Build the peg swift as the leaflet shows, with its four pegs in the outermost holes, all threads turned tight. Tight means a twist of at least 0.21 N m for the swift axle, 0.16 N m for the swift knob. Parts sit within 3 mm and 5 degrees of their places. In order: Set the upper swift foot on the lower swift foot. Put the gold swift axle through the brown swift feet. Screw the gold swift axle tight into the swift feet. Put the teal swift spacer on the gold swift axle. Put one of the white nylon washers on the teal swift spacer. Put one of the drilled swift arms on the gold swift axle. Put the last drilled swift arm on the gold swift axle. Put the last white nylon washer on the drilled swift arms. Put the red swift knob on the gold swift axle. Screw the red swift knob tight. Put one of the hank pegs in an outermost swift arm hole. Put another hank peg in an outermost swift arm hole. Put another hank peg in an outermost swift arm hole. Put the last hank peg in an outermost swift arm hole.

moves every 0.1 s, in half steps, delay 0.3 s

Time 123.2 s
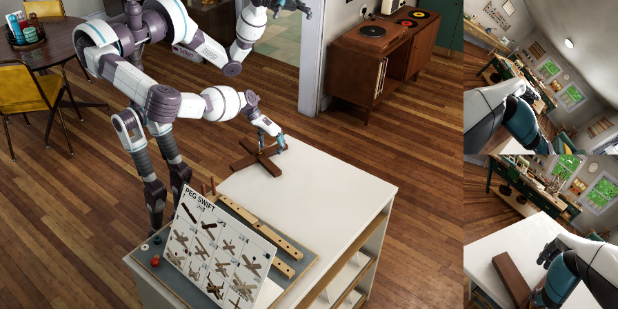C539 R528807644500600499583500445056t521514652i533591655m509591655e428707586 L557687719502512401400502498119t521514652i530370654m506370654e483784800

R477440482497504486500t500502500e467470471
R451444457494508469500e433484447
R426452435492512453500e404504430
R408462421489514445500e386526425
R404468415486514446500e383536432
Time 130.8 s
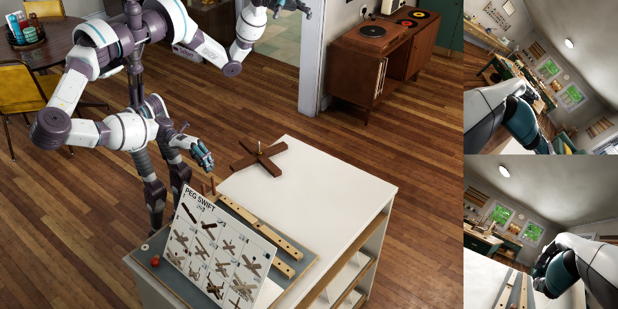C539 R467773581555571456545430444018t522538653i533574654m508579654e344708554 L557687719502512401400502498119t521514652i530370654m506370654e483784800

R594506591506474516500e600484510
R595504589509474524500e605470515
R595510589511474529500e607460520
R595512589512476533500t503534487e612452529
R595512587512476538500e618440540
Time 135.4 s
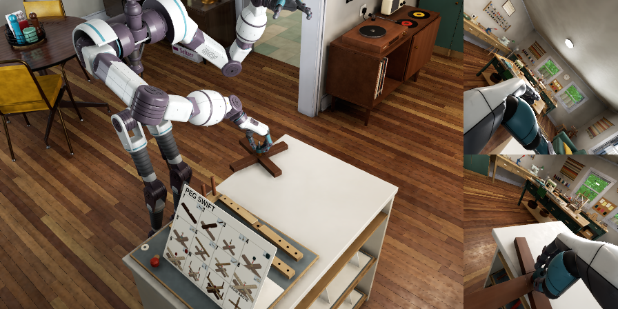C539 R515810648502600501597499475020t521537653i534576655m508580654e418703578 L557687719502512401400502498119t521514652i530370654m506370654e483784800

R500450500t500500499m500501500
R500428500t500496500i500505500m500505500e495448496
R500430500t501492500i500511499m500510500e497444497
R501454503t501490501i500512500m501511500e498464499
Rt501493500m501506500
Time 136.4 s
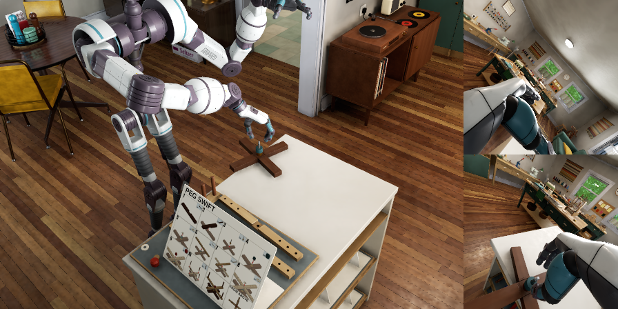C539 R515795649502600501597499476046t521525653i534590655m509592654e417691577 L557687719502512401400502498119t521514652i530370654m506370654e483784800

Rt500491502i498512502m499490496
Rt500477502i495525502m498470472
Rt500467500i493532499m499468454
Rt501473498i493527496m502477449
Rt500482497i492515496m502492469
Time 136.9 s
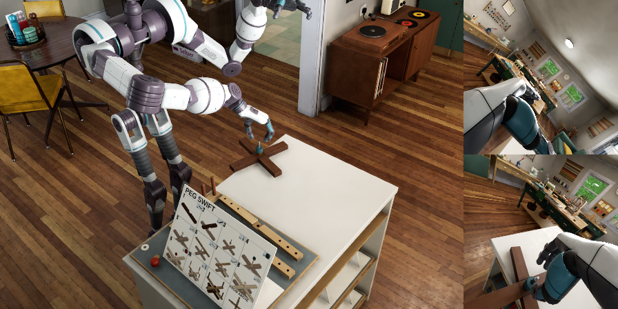C539 R515795648502600501597499476050t521520654i533597656m508584652e417691577 L557687719502512401400502498119t521514652i530370654m506370654e483784800

Rt500492498m500499485
Rm500500493
Rm500500496
R496492494t500505501i500497501
R491478485t500509501i500494502
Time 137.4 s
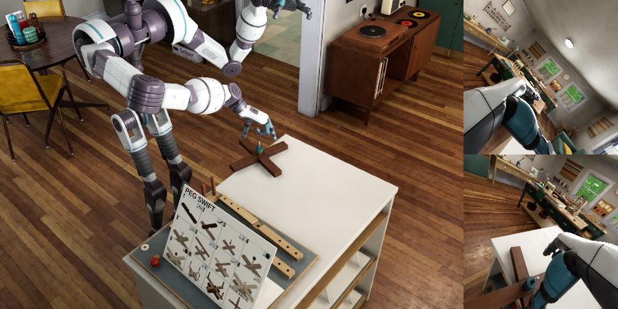C539 R515795648502600501597499476084t522487652i522629653m508554597e417691577 L557687719502512401400502498119t521514652i530370654m506370654e483784800

R481462468t500511501i500491502
R468450447499500497500t500511500i500489501e444460467
R456444426498502490500t500511500i500489500e418462454
R443442415495500482500t500511500i500490499e389476444
R436446407491500475500t500510500i500491500e369494439
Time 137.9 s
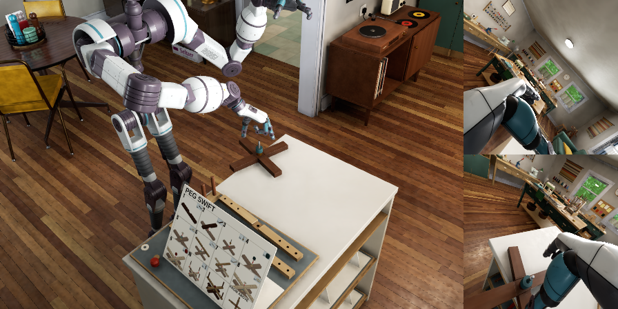C539 R513791645502600501597498476074t522495653i522623655m508555593e413688574 L557687720502512401400502498119t521513652i530370654m506370654e483784800

R433446403487500470500t500510495i500490497e358506445
R430454405484500471500t501511488i500490492e355516453
R430454405482502471500t502510484i502489486e352520464
R429460406480502472500i503491484e352526473
R430460405477502473500t501506490i502491488e355526483
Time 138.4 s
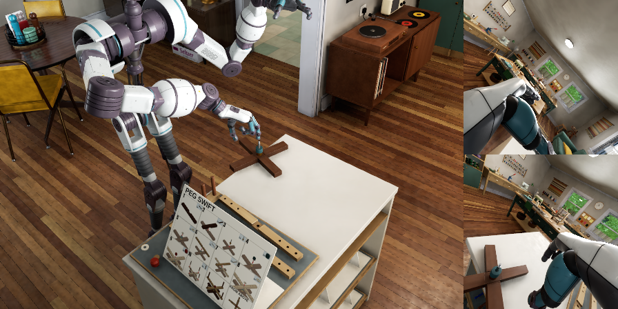C539 R497774619523597492594476477045t522514651i522604653m508555593e375683558 L557687719502512401400502498119t521513652i530370654m506370654e483784800

R426466403475502476500t501507495i502491494e357526493
R426468403473504477500t500505497i500497499e359524503
R426468405471504481500t500503499i500496500e366522512
R426472405471504485500t500505500i500497500e372520519
R424480404473506491500t500498502m500500499e380516525
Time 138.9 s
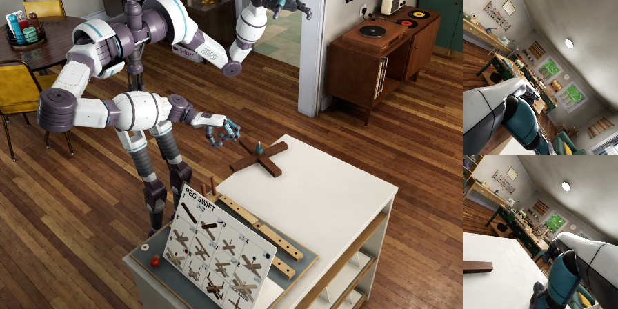C539 R479762593545585473585449483025t524526634i525588635m508555593e336690554 L557687719502512401400502498119t521513652i530370654m506370654e483784800

R424478404476506496500t501506498i502490497m500500497e386508532
R424482404480506502500t500501499i500499500m501500500e393504537
R422486403484508506500t500503498i500498499m500500501e398504539
R421490405487508510500t499501500i499504501e404504541
R420498409490508513500t500501501e409516544
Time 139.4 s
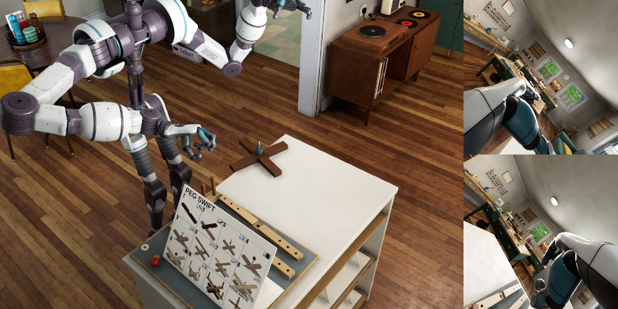C539 R459755567551571452579439493017t524530633i526581634m508555591e304693561 L557687719502512401400502498119t521513652i530370654m506370654e483784800

R418502408496508515500
R414514411503506519500i500501501
R420518418507506520500
R428528430513504521500
R437534440517504521500
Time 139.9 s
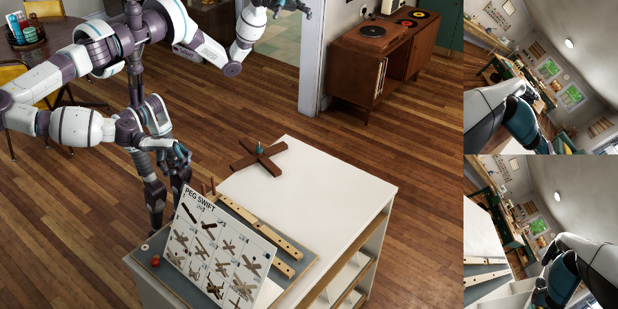C539 R437754541540572443585448493016t524532634i526584635m508555593e281696573 L557687719502512401400502498119t521513652i530370654m506370654e483784800

R442540449520504519500
R447550457523502518500
R450556463526502516500
R453564469528502516500
R456576477530500515500
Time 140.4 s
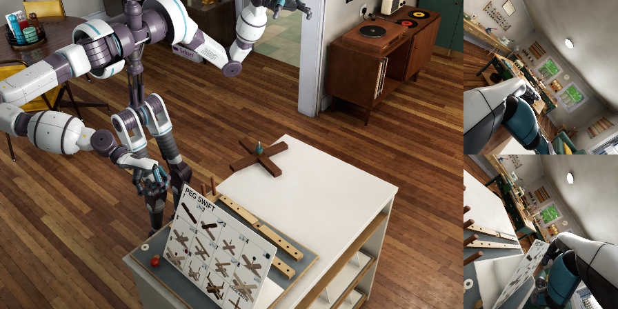C539 R418764525524585453593466484017t524532634i526584635m508555593e273698579 L557687719502512401400502498119t521514652i530370654m506370654e483784800

R460590483533500514500
R464606487533500514500
R472612490531500513500e544494469
R479612493528500510500e552492466
R486596496521500507500
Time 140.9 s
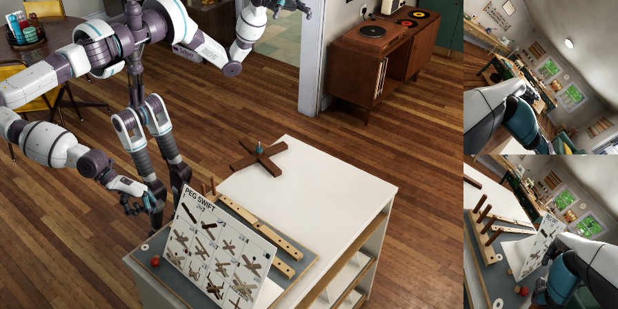C539 R406785519511597478596484478017t524532634i526584635m508555593e277698576 L557687719502512401400502498119t521513652i530370654m506370654e483784800

R491578501515500506500
R497552501507502503500
R500536500504502502500e514516493
R499524502502500501500
hold
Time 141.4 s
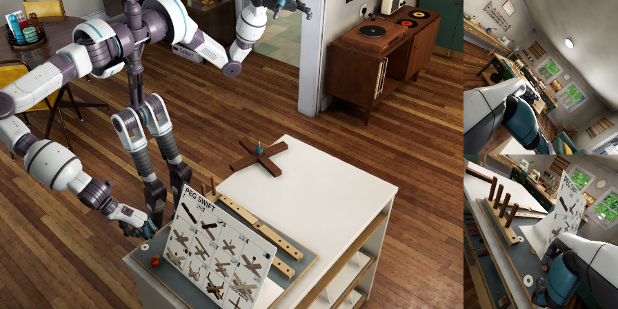C539 R401810519504600498597496476017t524532634i526584635m508555593e289698569 L557687719502512401400502498119t521514652i530370654m506370654e483784800

hold
hold
hold
R500502500
R502506501
